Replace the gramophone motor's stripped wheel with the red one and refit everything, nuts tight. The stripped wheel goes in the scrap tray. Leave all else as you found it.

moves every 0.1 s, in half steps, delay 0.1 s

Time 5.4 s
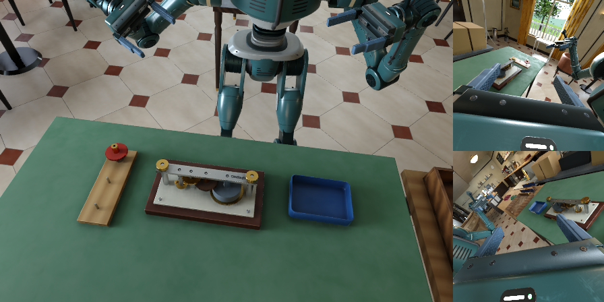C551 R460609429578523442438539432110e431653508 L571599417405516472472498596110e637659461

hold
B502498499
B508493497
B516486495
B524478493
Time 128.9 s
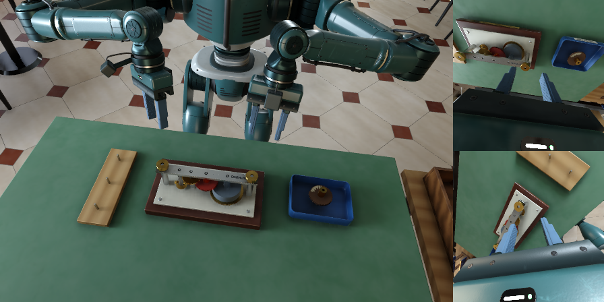C551 R462633378503595470442526577050e394597424 L526635368488596473597505475050e605598395

hold
hold
hold
hold
hold
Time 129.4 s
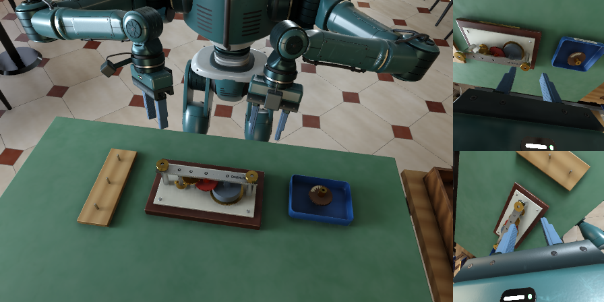C551 R462633378503595470442526577050e394597424 L526635368488596473597505476050e605598395

done
